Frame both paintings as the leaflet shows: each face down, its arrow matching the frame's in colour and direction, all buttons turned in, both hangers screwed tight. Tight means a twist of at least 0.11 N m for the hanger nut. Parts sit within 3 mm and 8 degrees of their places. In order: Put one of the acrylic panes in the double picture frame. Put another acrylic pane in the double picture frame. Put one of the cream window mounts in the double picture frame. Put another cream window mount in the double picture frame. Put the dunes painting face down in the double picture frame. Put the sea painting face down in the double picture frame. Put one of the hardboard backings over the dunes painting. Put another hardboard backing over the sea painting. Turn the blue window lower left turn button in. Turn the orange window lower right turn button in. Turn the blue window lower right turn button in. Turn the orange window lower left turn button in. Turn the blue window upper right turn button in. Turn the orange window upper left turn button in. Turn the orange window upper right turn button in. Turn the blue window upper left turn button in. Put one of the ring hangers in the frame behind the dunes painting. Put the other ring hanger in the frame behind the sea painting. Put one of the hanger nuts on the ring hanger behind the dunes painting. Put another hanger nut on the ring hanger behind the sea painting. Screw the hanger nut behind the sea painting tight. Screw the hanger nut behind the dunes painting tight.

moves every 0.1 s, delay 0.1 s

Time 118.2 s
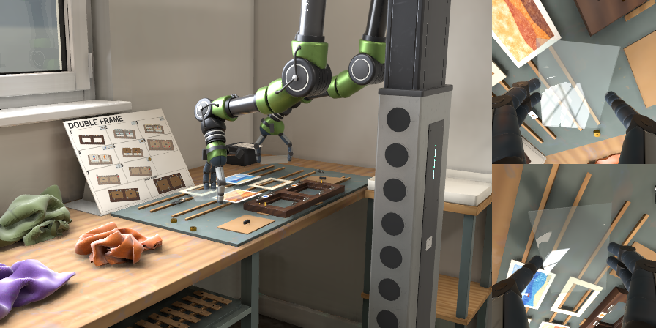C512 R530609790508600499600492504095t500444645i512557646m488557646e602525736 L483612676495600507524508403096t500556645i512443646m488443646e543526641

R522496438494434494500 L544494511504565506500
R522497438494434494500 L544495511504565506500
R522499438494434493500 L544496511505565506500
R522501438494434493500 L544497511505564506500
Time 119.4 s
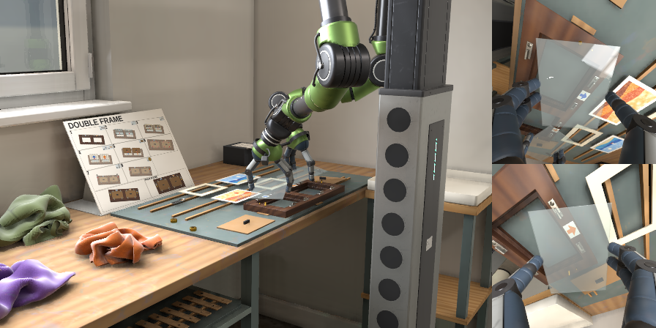C512 R550611734515598517443495582095t500444645i512557646m488557646e612526728 L523610688509598519404503529096t500556645i512443646m488443646e559517600

R512509473497471497500 L519510506503527502500
R507507483498481496500 L512511504502517501500
R503505492
L503504501
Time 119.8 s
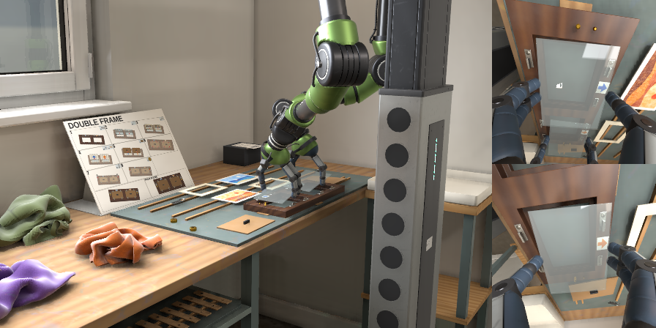C512 R554614725512597519420499560095t500444645i512557646m488557646e613526729 L529613690512598518418500557096t500556645i512443646m488443646e558516598

R501501499499499499500
hold
hold
hold
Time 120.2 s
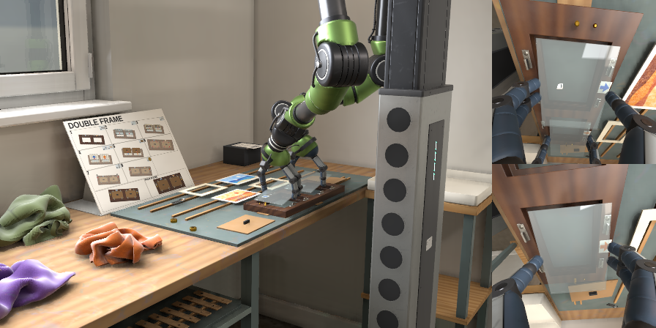C512 R554614725513597518418500558095t500444645i512557646m488557646e612526729 L529614690513597518418500558096t500556645i512443646m488443646e558516598

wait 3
R500500501
hold
hold
R500500500
hold
hold
R504500497 L504501498499500500500
R508500496500499501500 L507501497498500501500
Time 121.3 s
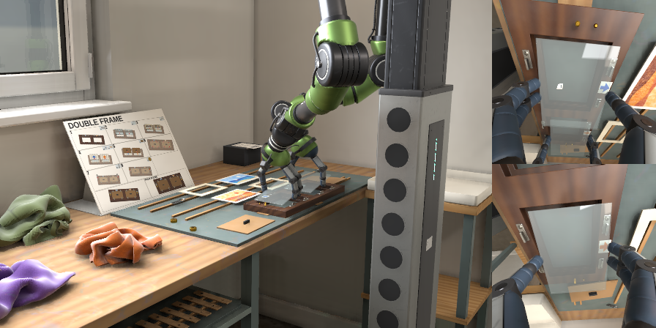C512 R554614725513597518419500558095t500444645i512557646m488557646e611526729 L529614690513597518418500558096t500556645i512443646m488443646e558516598

R508500495 L507502497
R506501497 L506502498
R503502498 L503503499499500501500
R502503499 L502503500
